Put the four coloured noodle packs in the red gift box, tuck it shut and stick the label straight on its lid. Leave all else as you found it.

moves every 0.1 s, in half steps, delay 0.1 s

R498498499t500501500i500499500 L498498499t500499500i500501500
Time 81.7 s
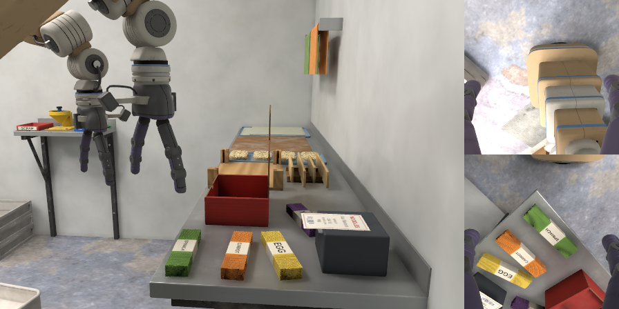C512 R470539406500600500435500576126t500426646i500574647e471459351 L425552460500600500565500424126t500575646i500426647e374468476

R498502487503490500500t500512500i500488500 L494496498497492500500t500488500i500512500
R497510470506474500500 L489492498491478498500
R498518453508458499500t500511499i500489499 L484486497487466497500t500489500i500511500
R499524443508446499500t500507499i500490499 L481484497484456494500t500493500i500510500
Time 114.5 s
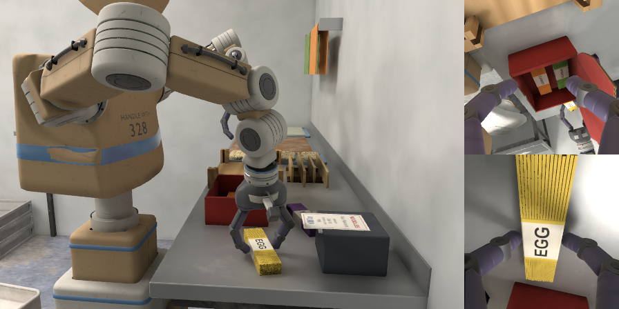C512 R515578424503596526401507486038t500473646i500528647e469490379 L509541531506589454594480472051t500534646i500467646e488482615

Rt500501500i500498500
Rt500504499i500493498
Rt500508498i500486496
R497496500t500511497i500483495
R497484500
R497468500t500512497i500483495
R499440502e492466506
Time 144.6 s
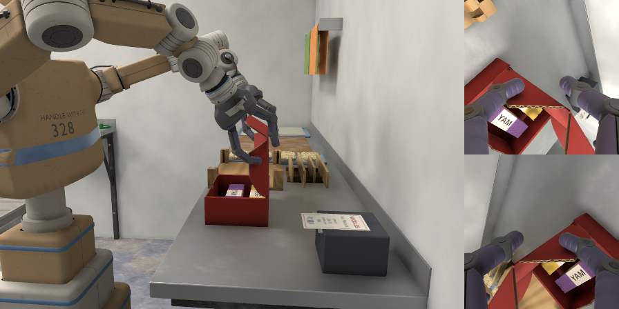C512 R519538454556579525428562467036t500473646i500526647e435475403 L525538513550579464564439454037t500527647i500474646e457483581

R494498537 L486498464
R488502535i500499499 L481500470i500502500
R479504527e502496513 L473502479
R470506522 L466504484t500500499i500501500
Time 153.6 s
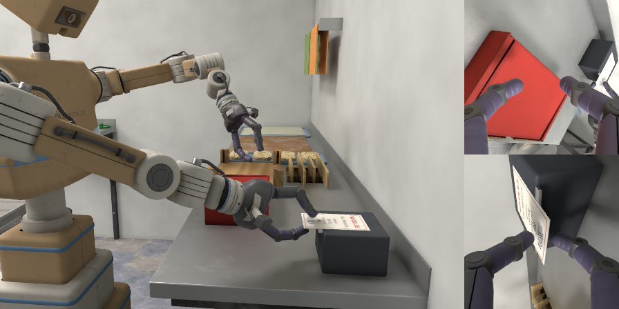C512 R536564421588537529460592503015t500486646i500518647e428513378 L516549504542574448547433442038t500528646i500473646e458493588

Rt500506500i500495500
Rt500506500i500495500
Rt500506500i500495500
Ri500495500
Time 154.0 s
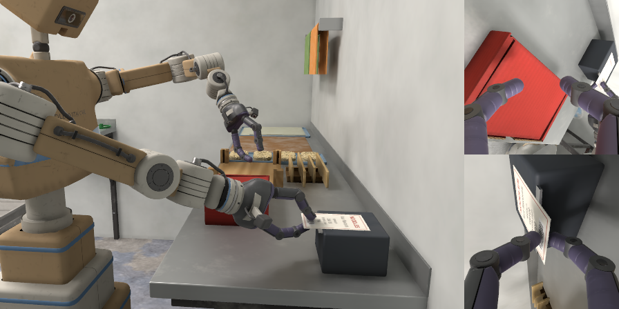C512 R536564421588537529460592503003t500492647i500512647e428513378 L516549504542574448547433443038t500528646i500473646e458493588

Rt500500499i500495500
Ri500495500
Ri500494499
Rt500506498i500495497
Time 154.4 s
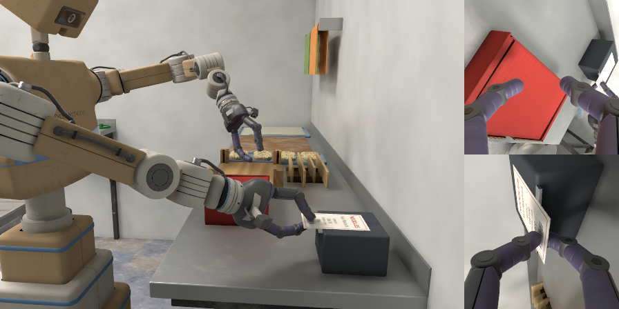C512 R535564421588538529460592503000t500491646i500508647e427513378 L516549504542574448547433443038t500528646i500473646e458493588

Rt500508498i500494497
hold
Rt500505498i500493497
hold
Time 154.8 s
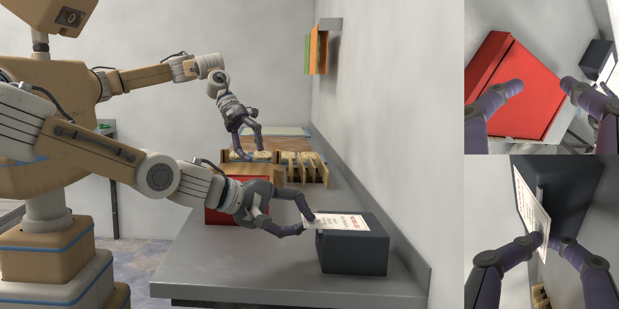C512 R536564421588537529460592503000t500494646i500509647e428513378 L516549504542574448547433443038t500528646i500473646e458493588

hold
R497496500
R499488502
R500478500
R503470500
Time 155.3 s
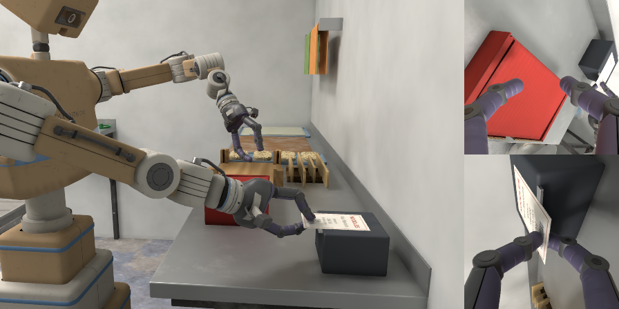C512 R536563421588537529460592503000t500494646i500508646e427512378 L516549504542574448547433443038t500528646i500473646e458493588

R503470500
R503466500
R506466500
R510460501
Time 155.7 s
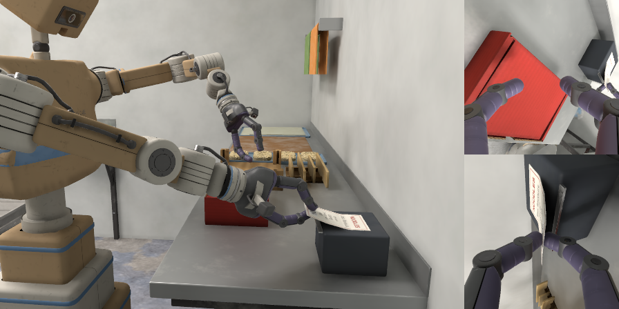C512 R537557421588537529460592503000t500494646i500507646e427509378 L516549504542574448547433443038t500528646i500473646e458493588

R511458502e509476511
R504450514
R489448530
R467466556
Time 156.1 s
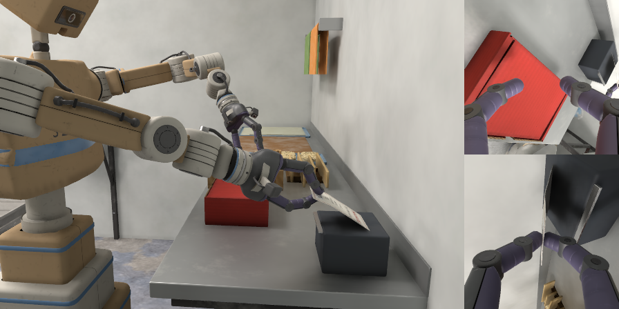C512 R539549422588537529460592503000t500494646i500507646e428503378 L516549504542574448547433443038t500528646i500473646e458493588

R451488577
R443498589
R442500590500498500500
R441500592e523492523
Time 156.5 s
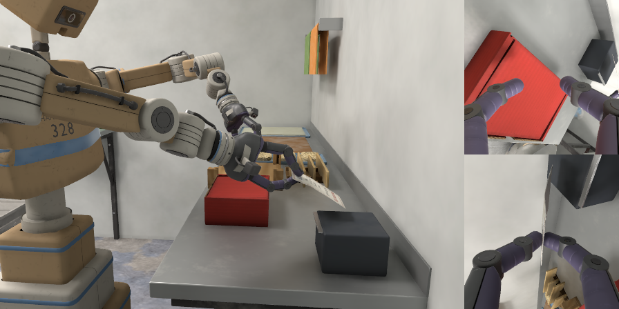C512 R529546438588537529460592503000t500494646i500507646e428501379 L516549504542574448547433443038t500528646i500473646e458493588

R443500589e529490531
R443500591
R443500589
R442498590
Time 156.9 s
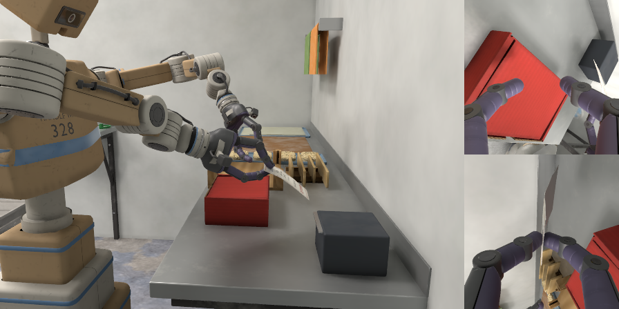C512 R517547457588537530460592503000t500494646i500507646e434500386 L516549504542574448547433442038t500528646i500473646e458493588

R443500589 L497498500
R443500589e542496574
R445500587e541500587
R450500578e537508588
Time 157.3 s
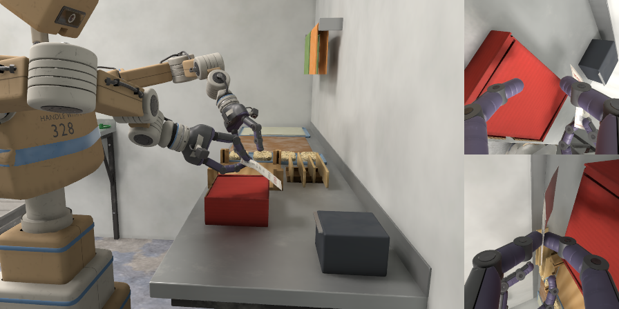C512 R505547475588537530460592503000t500494646i500507646e443499401 L516549504542574448547433443038t500528646i500473646e459493588

R460500561
R475498534
hold
hold
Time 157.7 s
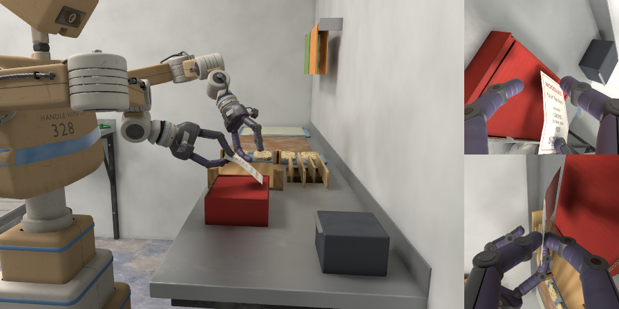C512 R498547486588537530460592503000t500494646i500507646e446502412 L516550505542574448547433443038t500528646i500473646e459493588

Rt500505498i500495498
hold
hold
R493496499
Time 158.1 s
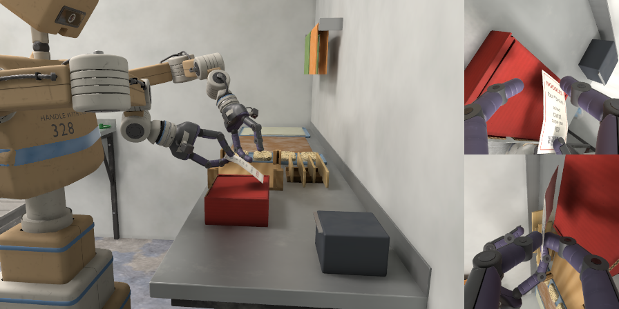C512 R499548486588537530460592503000t500494646i500507646e446502412 L516550504542574448547433443038t500528646i500473646e459493588

R491496498
hold
R496496499
hold
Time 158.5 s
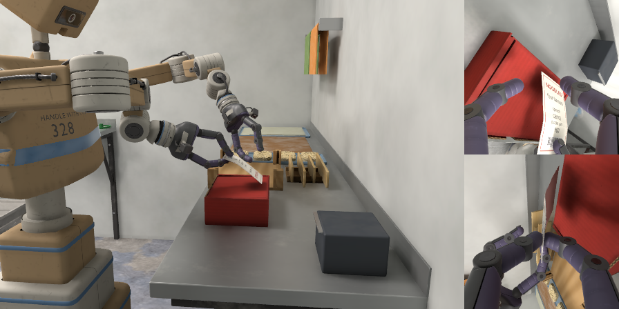C512 R498548486588537530460592503000t500494646i500507646e446502412 L516550504542574448547433443038t500528646i500473646e459493588

hold
R494514500502500507500
R492532501501500514500
R492534501501500520500
R490524502503498521500
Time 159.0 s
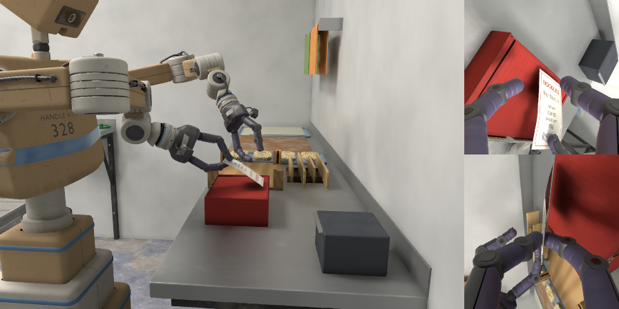C512 R498553486585543530454589503000t500494646i500508646e446504412 L516550504542574448547433443038t500528646i500473646e459493588

R492512501503500518500
R493508499502500515500
R494506500501500514500
R494504500501500514500
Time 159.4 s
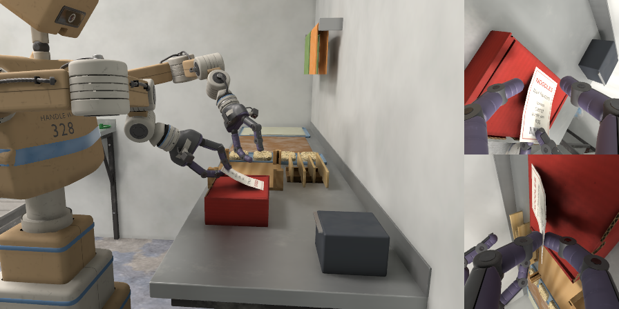C512 R497556486579553531443582505000t500494646i500508646e446503411 L516550504542574448547433443038t500528646i500473646e459493588

R496502502502500513500
R497504500502500510500 L498498496
R497504500502500510500 L500500476
R497502500501500511500 L500504455
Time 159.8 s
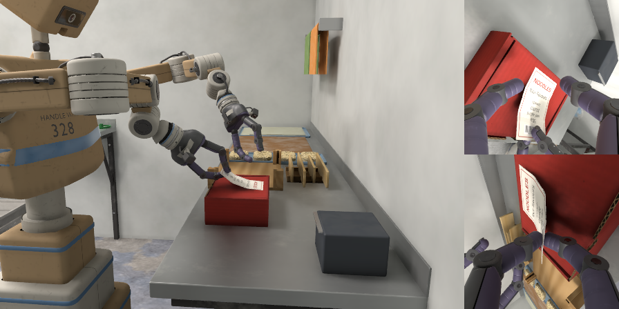C512 R496558486574559532436577506000t500494646i500508646e446503410 L516550504542574448547433443038t500528646i500473646e459493586

R497502497501500508500 L501504442
R497502497501500508500 L502504438
R498502499501500508500 L502506438
R498502499501500508500 L502508440
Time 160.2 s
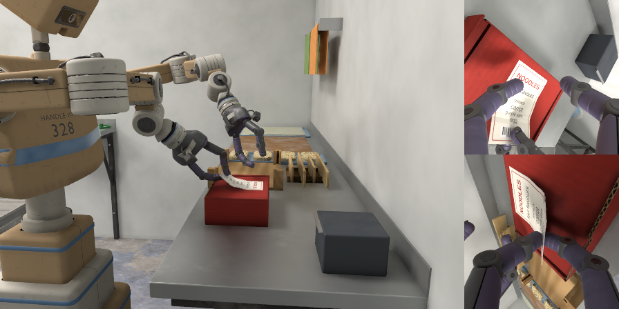C512 R496559486569564532431572506000t500494646i500508646e446503410 L517551491542574448547433442038t500528646i500473646e461494574

R498502499501500508500 L501516450
R496502499501500508500 L500526463
R497500500500500506500 L499530480
L498528493
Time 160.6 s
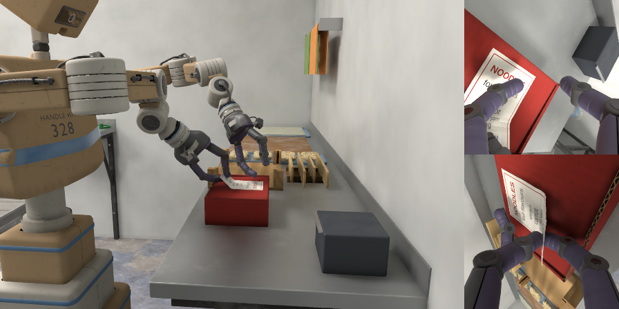C512 R496560486565568532426567506000t500494646i500508646e446503410 L518556482542574448547433442038t500528646i500473646e462497566

L497522500
L497514500
L496508502
Li500497501
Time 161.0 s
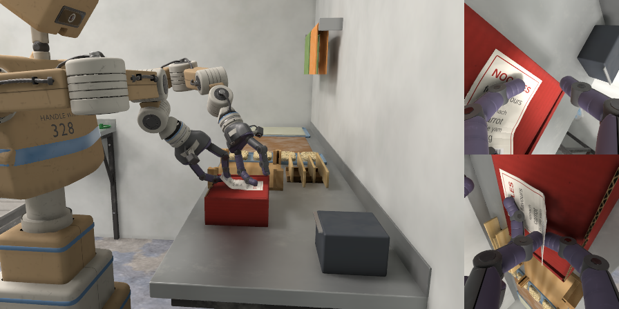C512 R496560486565569532426567507000t500494646i500508646e446502410 L518560482542574448547433443035t500528646i500476645e462499566

Li500495502
Li500494502
L497502500500502500500i500493502
Li500492502
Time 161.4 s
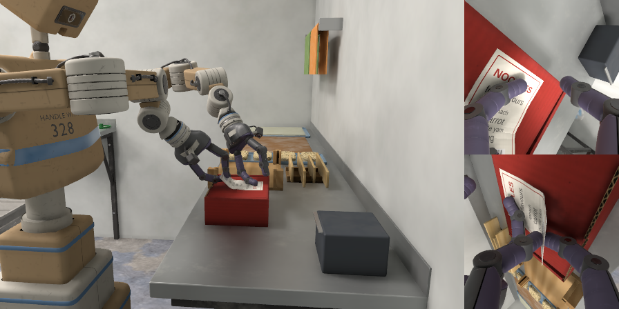C512 R496560486565569532426567507000t500494646i500508646e446503410 L518560482542574448547433442034t500528646i500477645e462499566

hold
R500498500 Li500491503
Li500490503
Li500489503
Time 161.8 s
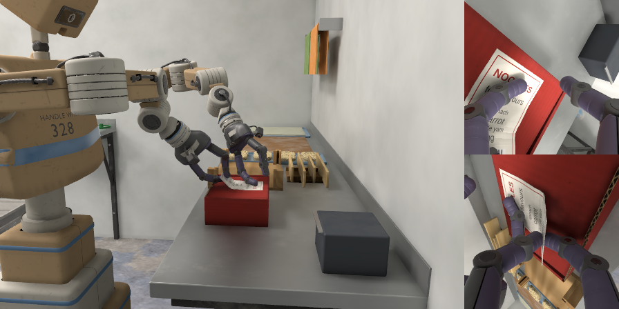C512 R496560486565569532426567507000t500494646i500508646e446503410 L518560482542574448547433442035t500528646i500477646e462499566

hold
Li500488503
Rt500503499i500498499
Rt500499500i500499500 L497504500i500487502
Rt500498500i500502500 Li500486502
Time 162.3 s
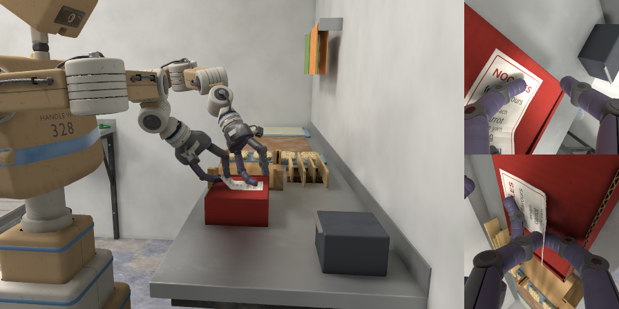C512 R496560486565569532426567507000t500494646i500508646e446503410 L518560482542574448547433442035t500528646i500476646e462499566

Rt500495500i500504500
Rt500490500i500510500 Li500486502
R497496500i500510500 Li500485502
Ri500510500
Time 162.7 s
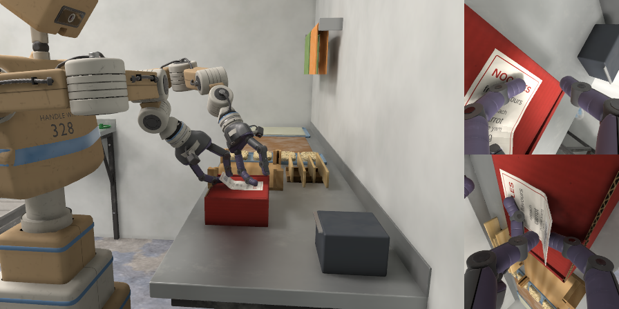C512 R496561486565569532426567507013t500485646i500516647e446503410 L518560481542574448547433442036t500528646i500475646e462499566

Li500485502
Ri500504500 Li500484502
R496494502
R494492500i500501500 Li500484502
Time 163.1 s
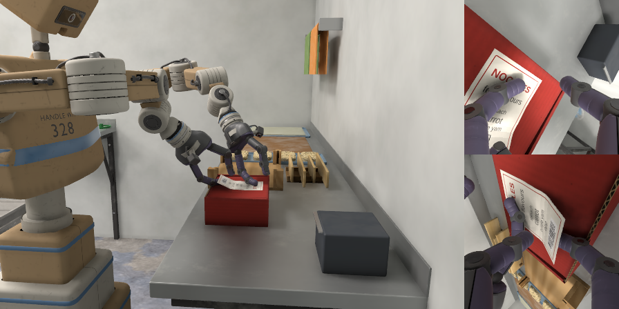C512 R497560486565569532426567507021t500483646i500521647e446503410 L518560481542574448547433442036t500528646i500475646e462499566

R492492501i500499500 Li500483502
R490494502
Ri500498499
Li500483502
